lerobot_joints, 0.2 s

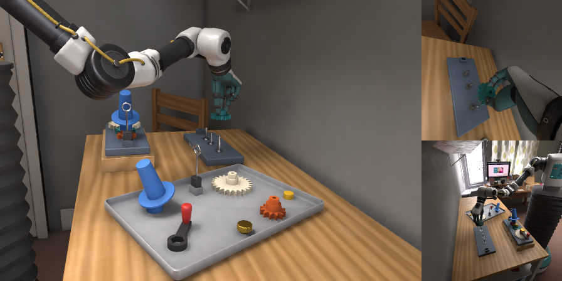R joints 31 31 76 34 -72 -10, 575 -447 150, 0 0 -100, 100 4 0, 22, tips 15 30 124, 24 67 126, 5 66 125, -10 43 56, -22 42 51. Torso joints 398. Base. Camera -337 -853 354, 86 41 -29, 44 -90 4
{"j1.pos": 31.5, "j2.pos": 30.7, "j3.pos": 76.4, "j4.pos": 33.7, "j5.pos": -72.4, "j6.pos": -9.6, "grip.pos": 23, "thumb_x.pos": 14.6, "thumb_y.pos": 29.5, "thumb_z.pos": 124.3, "index_x.pos": 23.5, "index_y.pos": 66.7, "index_z.pos": 125.6, "middle_x.pos": 5.3, "middle_y.pos": 65.7, "middle_z.pos": 124.8, "ring_x.pos": -10.4, "ring_y.pos": 43.3, "ring_z.pos": 55.5, "little_x.pos": -22.1, "little_y.pos": 41.7, "little_z.pos": 50.6, "t1.pos": 397.9, "forward.pos": 0.0, "left.pos": 0.0, "turn_left.pos": 0.0}

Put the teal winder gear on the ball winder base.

{"j1.pos": 31.4, "j2.pos": 30.8, "j3.pos": 76.5, "j4.pos": 33.8, "j5.pos": -72.3, "j6.pos": -9.5, "grip.pos": 7, "thumb_x.pos": 18.8, "thumb_y.pos": 63.4, "thumb_z.pos": 109.3, "index_x.pos": 20.8, "index_y.pos": 46.1, "index_z.pos": 118.6, "middle_x.pos": 5.9, "middle_y.pos": 49.4, "middle_z.pos": 117.8, "ring_x.pos": -10.6, "ring_y.pos": 43.5, "ring_z.pos": 55.4, "little_x.pos": -21.8, "little_y.pos": 41.7, "little_z.pos": 50.5, "t1.pos": 397.9, "forward.pos": -0.6, "left.pos": -1.4, "turn_left.pos": 2.9}
